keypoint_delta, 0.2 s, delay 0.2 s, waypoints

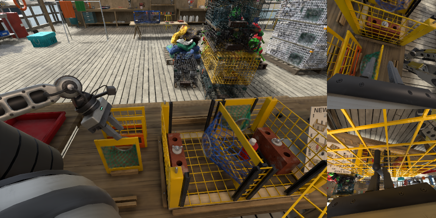R 468 273 -91, -24 69 68, -85 19 -49, 11. L -160 375 346, 50 86 0, 8 -5 -100, 35. Base. Head 40 38. Camera 1349, 0 62 79, 100 0 0

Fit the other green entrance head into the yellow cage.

R500498500490501495508497505 L486540500498500500498500500 B499500500 E499500
